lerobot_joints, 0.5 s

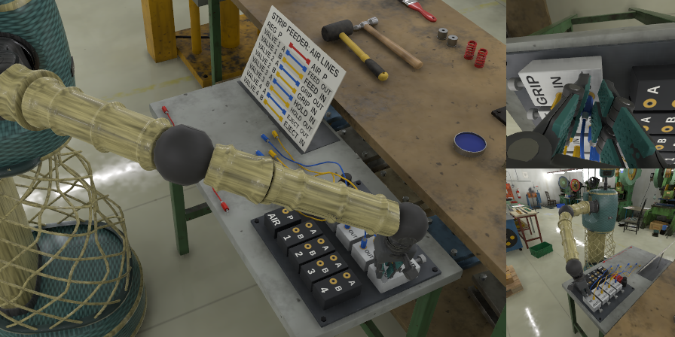R joints 101 45 41 49 -36 -68 -100, 900 -592 826, 2 28 -96, -100 8 0, 14. Torso joints 634. Base. Camera 431 -1490 2052, 12 72 -69, 99 -16 0
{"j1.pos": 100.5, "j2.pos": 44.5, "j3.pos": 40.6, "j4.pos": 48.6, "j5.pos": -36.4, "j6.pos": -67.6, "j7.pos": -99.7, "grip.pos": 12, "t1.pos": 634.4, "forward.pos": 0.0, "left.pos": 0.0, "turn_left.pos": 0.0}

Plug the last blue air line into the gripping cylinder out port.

{"j1.pos": 99.1, "j2.pos": 44.0, "j3.pos": 40.7, "j4.pos": 47.4, "j5.pos": -36.0, "j6.pos": -67.2, "j7.pos": -100.2, "grip.pos": 0, "t1.pos": 633.8, "forward.pos": -0.1, "left.pos": 0.0, "turn_left.pos": 0.0}
